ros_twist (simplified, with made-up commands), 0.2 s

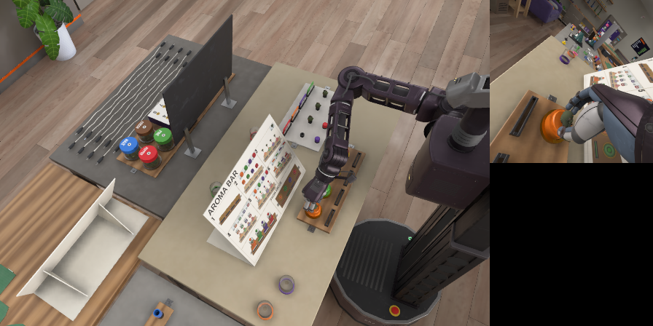R 371 140 66, 0 2 -100, 34 94 2, 31, tips 13 18 105, 20 61 106, 5 61 105, -9 34 51, -18 34 46. Base. Camera 281 711 1201, 28 -47 -83, -91 -41 -8

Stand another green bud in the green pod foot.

twist: {linear: {x: 0.018, y: -0.048, z: 0.113}, angular: {x: 0.00, y: 0.00, z: 0.00}}
gripper: {position: 0.034}
thumb: {thumb_x: -0.001, thumb_y: -0.015, thumb_z: 0.000}
index: {index_x: 0.000, index_y: 0.009, index_z: 0.000}
middle: {middle_x: 0.000, middle_y: 0.011, middle_z: 0.000}
ring: {ring_x: 0.000, ring_y: 0.000, ring_z: 0.000}
little: {little_x: -0.005, little_y: 0.007, little_z: 0.001}
cmd_vel: {linear: {x: 0.000, y: 0.000}, angular: {z: 0.00}}
